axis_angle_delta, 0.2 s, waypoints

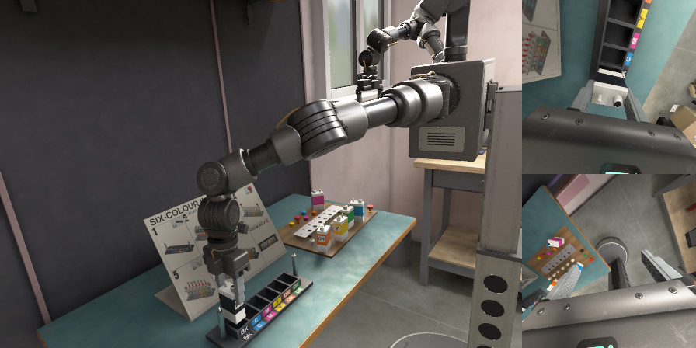R 420 -280 431, 0 -1 -100, -42 -91 0, 110. L 374 757 119, 0 0 -100, -100 7 0, 51. Base. Camera -133 1209 606, 61 -74 -28, -78 -61 -10

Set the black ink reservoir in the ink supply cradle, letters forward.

right position: 0.0 0.0 0.0
left position: 0.0 -0.1 -0.1; rotation: -0.60 0.37 0.71 0.1; gripper: 4.3
base: 0.0 0.0 0.0
